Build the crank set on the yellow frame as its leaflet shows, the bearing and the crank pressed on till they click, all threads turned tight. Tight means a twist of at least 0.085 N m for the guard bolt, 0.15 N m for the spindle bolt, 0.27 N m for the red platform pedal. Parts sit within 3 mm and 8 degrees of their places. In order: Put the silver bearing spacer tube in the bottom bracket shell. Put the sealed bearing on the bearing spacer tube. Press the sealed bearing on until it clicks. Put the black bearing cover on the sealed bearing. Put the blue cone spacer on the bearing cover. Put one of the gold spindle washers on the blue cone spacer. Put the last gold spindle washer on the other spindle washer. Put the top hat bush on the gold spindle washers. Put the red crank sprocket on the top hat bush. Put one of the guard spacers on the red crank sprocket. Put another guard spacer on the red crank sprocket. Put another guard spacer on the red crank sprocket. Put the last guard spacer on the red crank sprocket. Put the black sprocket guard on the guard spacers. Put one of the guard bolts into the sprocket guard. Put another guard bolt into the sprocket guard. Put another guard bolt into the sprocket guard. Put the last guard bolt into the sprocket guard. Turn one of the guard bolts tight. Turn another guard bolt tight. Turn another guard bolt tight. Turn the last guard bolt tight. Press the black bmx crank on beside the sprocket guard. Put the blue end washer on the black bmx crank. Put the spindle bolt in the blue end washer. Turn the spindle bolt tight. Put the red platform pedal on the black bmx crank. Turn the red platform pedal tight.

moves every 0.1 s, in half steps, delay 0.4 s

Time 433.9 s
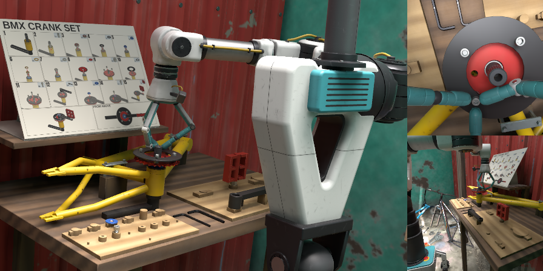C513 R480603631500600499400500491012t500488667i511506668m489507668e572531639

R500498498500502500500t500505500i496498500m504497500
R500498498500504500500t500505500i496497500m504497500
R500498498500504500500t500499500i500499500m505497500
R500498498500504500500t500503498i496497497m504498497
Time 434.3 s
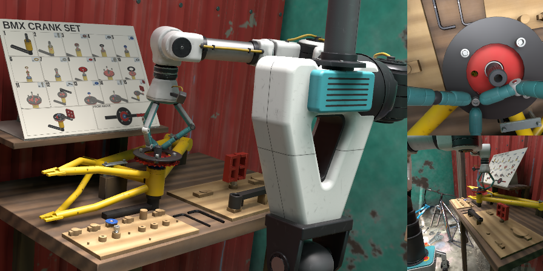C513 R480603631500600500400500490011t500489667i510506668m490506668e572531639

R500498496500504500500t500504497i495498496m505498496
R500498496500504500500t500504498i495498497e500494500
R500500496500504500500i494497497m505497497
R500500498500504500500t500504498
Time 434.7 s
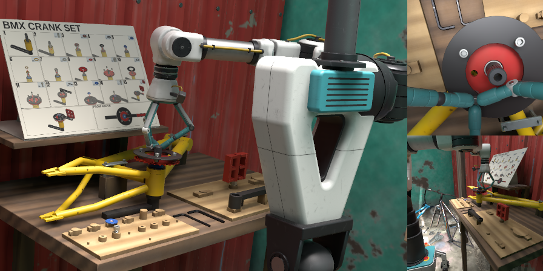C513 R480603632500600500400500492005t500491667i509504668m493504668e572531639

R500500496500504500500i493496496m506496496
R500498496500504500500t500505497i492496495m507496495
R500498496500504500500i491495495m508496495
R500498496500504500500t500506497m509495495
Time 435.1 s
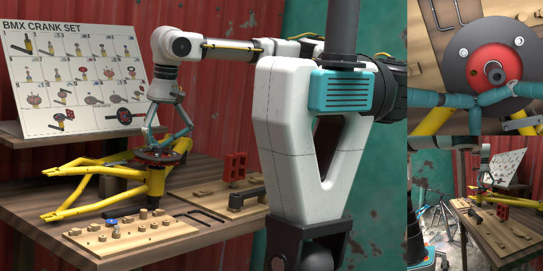C513 R480603631500600500400500495003t500493666i508504667m493504667e572530639

R500500498500504500500t500507496i490494494m510495494
R500500498500504500500
R500500498500504500500t500508496i489493493m511494493
hold
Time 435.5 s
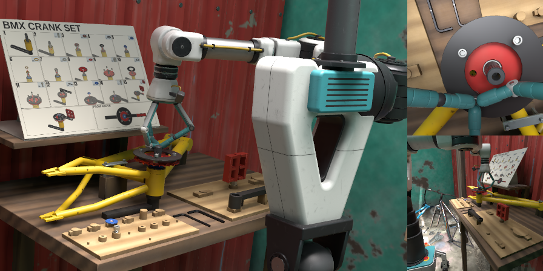C513 R480603631500600500400500498003t500493666i508505667m493504667e572530639

R500498496502504500500t500509495i487492492m513493492
R500498496502504500500
R500498496500508500500t500510494i486491491m514493491
R500498498500526500500t500511493i485491490m515492490
